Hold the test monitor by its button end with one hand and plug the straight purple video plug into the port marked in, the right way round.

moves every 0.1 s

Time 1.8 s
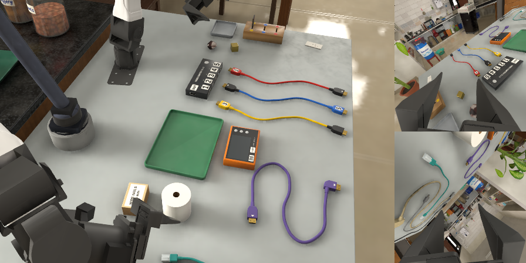C545 R495631319588546512523438575075 L518631492563536431425553460075

hold
R501500501498499501500 L500497497503502498500
R503501502496497502496 L501492493507505496500
R506502505491494504500 L503487485515511490500
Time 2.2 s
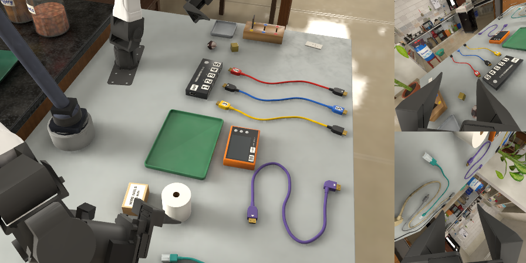C545 R496631320587548512522441578071 L518629490562538431426558466075

R509504508485489507497 L505484474524518484500
R513506511479484509500 L506488464531525479500
R516507514476479511496 L507496458534530476500
R518508516474476512500 L508504454534533474500
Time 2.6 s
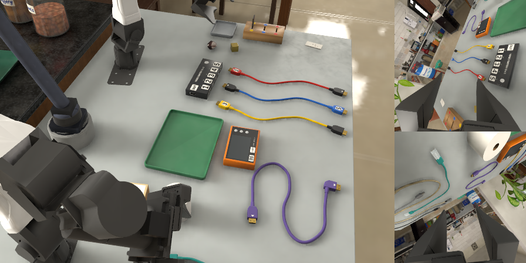C545 R500633324579559515511461592064 L520625479552547429438578507075

R518508517474473512496 L508509453532535473500
R518509518476471512500 L508510452529537473500
R517508517477470512496 L508511452527539473500
R517508517479468512500 L508510452525540473500
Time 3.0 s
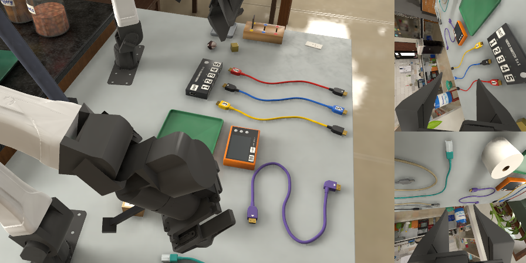C545 R508636331560577520476494597056 L523629459535560428490579561075

R517507517481467511496 L508510452523541473500
R518508518483465510500 L508510452520543473500
R518508518485465510496 L509511453517544473500
R519509519487464510500 L510511452514545473500
